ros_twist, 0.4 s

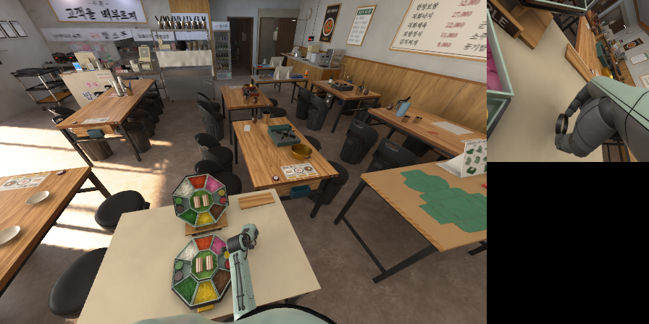R 453 266 840, 20 -31 -93, 84 54 0, 23, tips 19 26 148, 20 84 150, 8 53 80, -14 50 72. Base. Head 38 40. Camera 97 52 1764, 60 47 -64, 61 -79 0

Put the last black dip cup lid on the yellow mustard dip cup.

twist: {linear: {x: 0.004, y: -0.008, z: 0.007}, angular: {x: 0.66, y: 0.43, z: 0.01}}
gripper: {position: 0.008}
thumb: {thumb_x: 0.000, thumb_y: 0.000, thumb_z: 0.000}
index: {index_x: 0.000, index_y: 0.000, index_z: 0.000}
middle: {middle_x: 0.000, middle_y: 0.000, middle_z: 0.000}
ring: {ring_x: 0.000, ring_y: 0.000, ring_z: 0.000}
cmd_vel: {linear: {x: 0.000, y: 0.000}, angular: {z: 0.000}}
head: {pan: 0.00, tilt: 0.00}
